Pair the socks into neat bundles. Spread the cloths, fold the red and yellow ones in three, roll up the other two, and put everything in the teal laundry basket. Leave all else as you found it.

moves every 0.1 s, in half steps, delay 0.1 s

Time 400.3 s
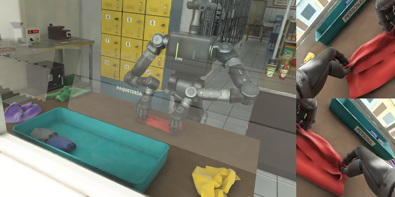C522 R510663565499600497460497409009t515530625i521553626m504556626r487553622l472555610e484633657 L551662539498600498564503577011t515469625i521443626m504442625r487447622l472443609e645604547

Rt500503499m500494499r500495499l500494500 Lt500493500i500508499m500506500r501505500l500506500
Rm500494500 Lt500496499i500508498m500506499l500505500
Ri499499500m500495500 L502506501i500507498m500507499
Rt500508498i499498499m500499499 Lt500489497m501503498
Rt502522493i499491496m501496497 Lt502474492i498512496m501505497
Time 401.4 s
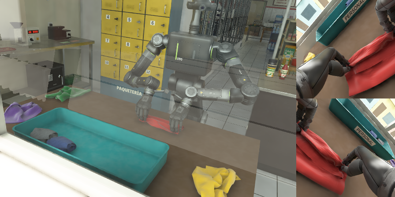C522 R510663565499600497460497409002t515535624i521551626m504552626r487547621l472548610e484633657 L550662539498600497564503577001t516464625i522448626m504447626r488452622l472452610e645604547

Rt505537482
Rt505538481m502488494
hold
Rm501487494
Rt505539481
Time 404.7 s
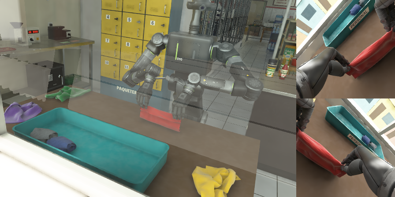C522 R509642564499600498460497409000t515534625i522550625m502549626r487547621l472548610e482630648 L551642539498600498564503577001t516464625i522448626m504447626r488452622l472452610e646596543

R487464472 L490464476
R485456466 L485458468
R484454460 L483454464
R481458460e491472456 L483456464
R481460460 L481460463
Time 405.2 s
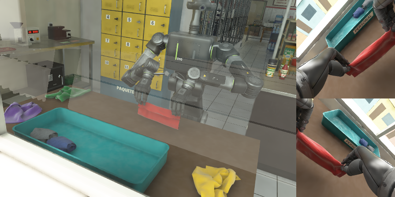C522 R506633555499600498459498409000t515534625i522550625m502549626r487547621l472548610e482626639 L548633532499600498563503577001t516464625i522448626m504447626r488452622l472452610e643592540

R479462459500498500500 L480462462500498500500
R477464455 L479464459
R478466454498496499500 L478468458500496500500
R476470453497496501500 L477468455
R476472453499496502500 L477470455499496502500e475480490
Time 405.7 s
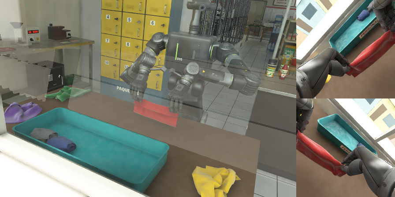C522 R500624544500600498461498408000t515534625i522550625m502549626r487547621l472548610e480618628 L542624521499600498562502579001t516464625i522448626m504447626r488452622l472452610e638587538

R477476455500496500500 L480476458
R481478460500496500500 L483482464498498499500
R484484470 L485484473498498499500
R489488481497498501500 L489488481
L495494489499498502500
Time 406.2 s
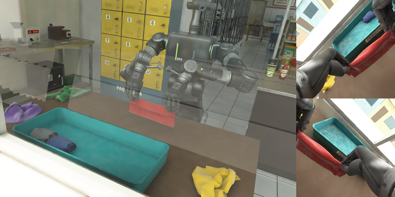C522 R495619533499600498464498407000t515534625i522550625m502549626r487547621l472548610e480612620 L537619511499600498560502580001t516464625i522448626m504447626r488452622l472452610e632583536

L500496500
R501498503
hold
hold
hold
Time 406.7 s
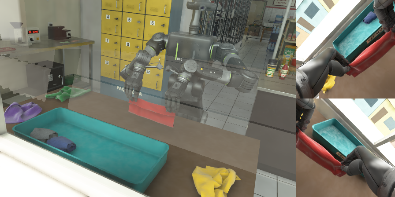C522 R494619532499600497465497407000t515534625i522550625m502549626r487547621l472548610e480612620 L537619510498600498560503580001t516464625i522448626m504447626r488452622l472452610e631583536

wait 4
L501498503
hold
B503500500
B513500500
B527500500
B540500500
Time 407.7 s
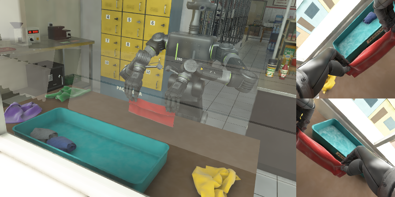C522 R494619532499600497464497407000t515534625i522550625m502549626r487547621l472548610e479612618 L537618510498600497560503580001t516464625i522448626m504447626r488452622l472452610e630583534

B547500499
B546500499
B541500500
B532500500
B517500500
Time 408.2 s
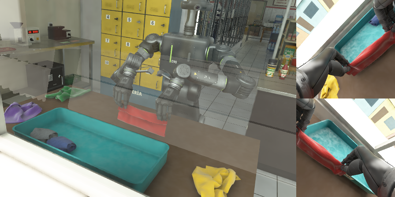C522 R482620509499600498464498407000t515534625i522550625m502549626r487547621l472548610e469612599 L525620487499600498560502580001t516464625i522448626m504447626r488452622l472452610e620583514

R503494509
hold
hold
hold
hold
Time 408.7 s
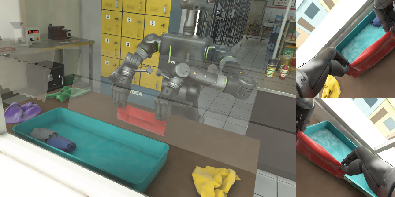C522 R481618508499600497464496407000t515534625i522550625m502549626r487547621l472548610e467612595 L524618486498600497560504580001t516464625i522448626m504447626r488452622l472452610e618583511

hold
hold
hold
hold
hold
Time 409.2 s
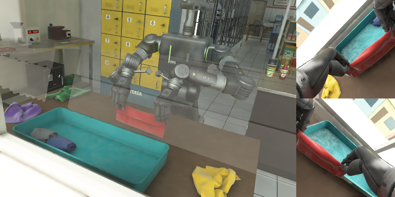C522 R481619507499600497464497407000t515534625i522550625m502549626r487547621l472548610e467612595 L523619484498600498560503580001t516464625i522448626m504447626r488452622l472452610e618583511

hold
hold
hold
hold
hold
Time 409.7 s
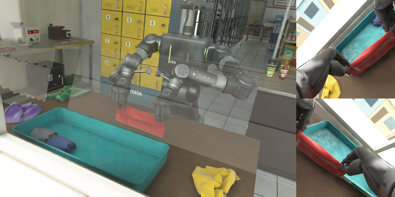C522 R481619507499600497464497407000t515534625i522550625m502549626r487547621l472548610e467612595 L523619484498600498560503580001t516464625i522448626m504447626r488452622l472452610e618583511

hold
hold
R493498493 L492498490
R485498480 L483498479
R475500469 L474500470
R469504467 L469504467
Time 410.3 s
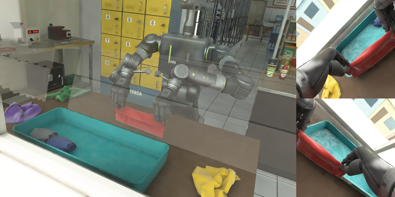C522 R479619505499600497464497407000t515534625i522550625m502549626r487547621l472548610e467611594 L522619482498600498560503580001t516464625i522448626m504447626r488452622l472452610e616583510

R470510473 L471512471
R476518482 L476518482
R481534489 L482534490
R483546493 L485546494
R488552497 L489554495
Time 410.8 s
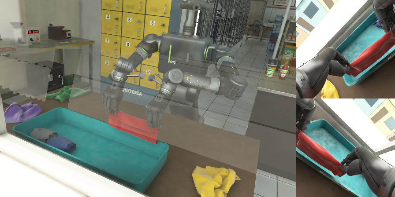C522 R472624498499600497464497407000t515534625i522550625m502549626r487547621l472548610e467609592 L515624476498600498560503580001t516464625i522448626m504447626r488452622l472452610e608585511

R492552497 L492552497
R497554498 L497552498
R499550497 L499550497e496516507
R498548496 L499546494
R495542489 L495542489
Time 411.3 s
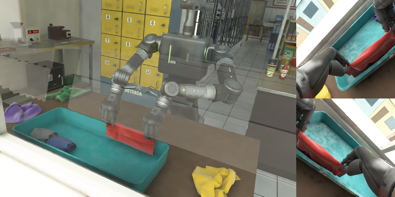C522 R470638497499600498464497407000t515534625i522550625m502549626r487547621l472548610e469614595 L513638474499600498560503580001t516464625i522448626m504447626r488452622l472452610e606591513

R489540481 L489540481
R486536471 L486536471
R482534469 L482534469
R484532467 L484532467
R482530466 L484532467
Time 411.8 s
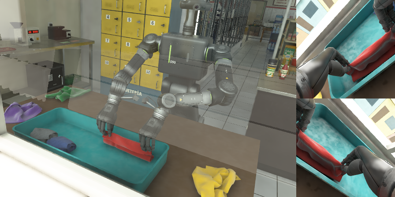C522 R467649491499600498464497407000t515534625i522550625m502549626r487547621l472548610e472614593 L510649468499600498560503580001t516464625i522448626m504447626r488452622l472452610e600594515

R484528467 L482530469
R484526470 L484526470
R486520474 L486520474
R489514481 L489514481
R493508488 L492508487
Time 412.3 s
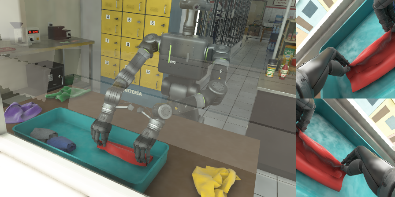C522 R463657482499600498465497407000t515534625i522550625m502549626r487547621l472548610e477609585 L505657460499600498560502580001t516464625i522448626m504447626r488452622l472452610e589596518

R496502495 L497502493
hold
hold
hold
hold
R501500503 L501502503
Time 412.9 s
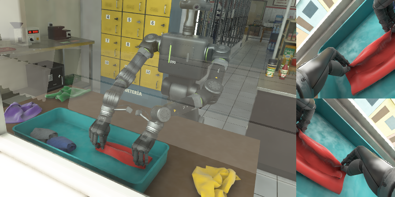C522 R462658480499600497464497407000t515534625i522550625m502549626r487547621l472548610e478607583 L504658458498600498560503580001t516464625i522448626m504447626r488452622l472452610e586595519

R501506503 L501506503
R501510503 L502510504
R501496503 L502498501
L502494501
R499496502
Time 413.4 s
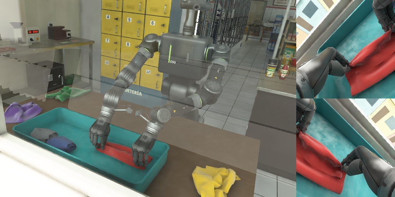C522 R462659480499600497465497407000t515534625i522550625m502549626r487547621l472548610e478607583 L504659458498600498560503580001t515464625i522448626m504447626r488452622l472452610e585596520

hold
hold
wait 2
R501500503 L502500501
R501506503 L502506501
R501510503 L503508502
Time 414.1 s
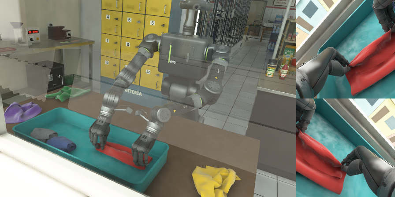C522 R462659480499600497464497407000t515534625i522550625m502549626r487547621l472548610e478607583 L504659458498600498560503580001t516464625i522448626m504447626r488452622l472452610e586596519

R501512503 L503510502
R499512504 L502510501
R499512504 L501510503
R499498502 L501498503
hold
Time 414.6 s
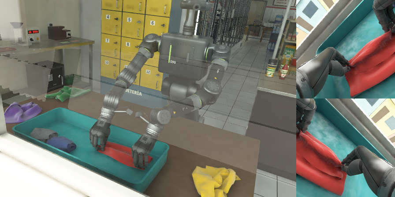C522 R462661480499600497465497407000t515534625i522550625m502549626r487547621l472548610e479608582 L504661458498600497560503580001t516464625i522448626m504447626r488452622l472452610e585597520

R499496502
hold
hold
hold
hold
R499500502t503531487i498487494m503495496r499506502l498506501 Lt503470487i498515494m500504497r499494501l498494501
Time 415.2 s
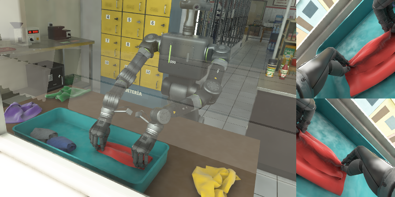C522 R462660480499600497464497407000t515534625i522550625m502549626r487547621l472548610e479607582 L504661458498600498560503580001t516464625i522448626m504447626r488452622l472452610e585596520

Rt500502499i500516503m501515501r498523504l497521503 L503502502t500499498i500486502m500484501r498481503l498481503
R501500503t499472501i499537502m500537501r498538502l499539500 Lt499529500i501465500m500466500r498464501l498462500
Rt499463499i498538500m501539499r501537498l502536497 Lt499538500i499462499m501463499r500465499l502464497
Rt499466499i498528497 Lt500536499i497468496m501472498r502477498l503477495
Rt500485498i498513497m501512498r502511498l503510496 Lt500517499i496478495m501484498r502489498l502489496
